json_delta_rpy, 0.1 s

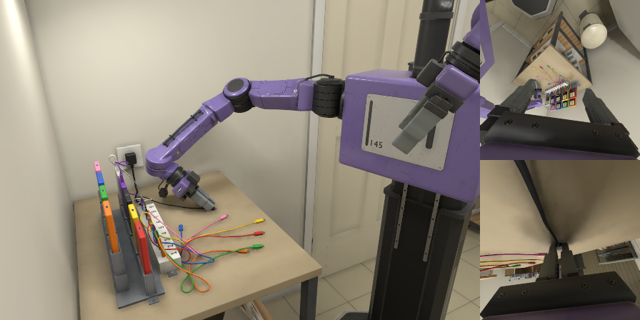R 355 -474 798, -48 54 -69, -74 -67 0, 11. L 348 99 1158, 17 -48 -86, 94 34 0, 94. Base. Camera 926 333 1343, -61 -70 -37, -74 67 -3

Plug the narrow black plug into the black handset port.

{"right": {"position": {"x": 0.9, "y": -0.5, "z": 9.0}, "rotation": {"roll": -0.1, "pitch": -0.3, "yaw": 0.1}, "grip": 0.00}}
